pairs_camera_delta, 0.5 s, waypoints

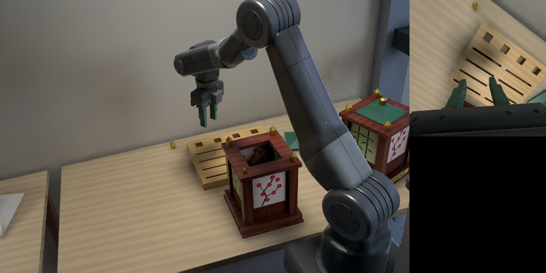R 12 -55 1347, 4 80 60, 60 -50 62, 41. Camera 899, -10 -82 -56

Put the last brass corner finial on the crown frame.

position x=-116 y=+29 z=+147 rotation rx=+7.6 ry=+24.0 rz=+19.8
